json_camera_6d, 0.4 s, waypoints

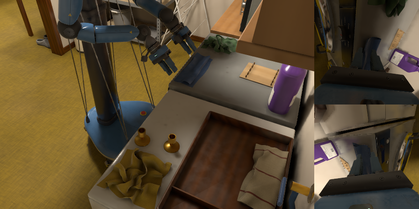R 72 -162 1256, 61 75 24, -64 30 71, 26. L 185 -291 1398, 62 75 25, 64 -29 -71, 26. Base. Camera 1610, 0 -74 -67
{"right": {"position": [0.072, -0.162, 1.256], "rotation": [-0.458, 0.591, -0.664, -0.643, 0.296, 0.707], "gripper": 0.026}, "left": {"position": [0.185, -0.291, 1.398], "rotation": [0.458, -0.597, 0.659, 0.642, -0.291, -0.710], "gripper": 0.026}, "base": [0.000, 0.000, 0.000]}

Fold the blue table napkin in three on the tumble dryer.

{"right": {"position": [0.071, -0.167, 1.257], "rotation": [-0.458, 0.594, -0.662, -0.661, 0.271, 0.700], "gripper": 0.026}, "left": {"position": [0.181, -0.293, 1.396], "rotation": [0.458, -0.594, 0.662, 0.660, -0.272, -0.701], "gripper": 0.026}, "base": [0.000, 0.000, 0.000]}
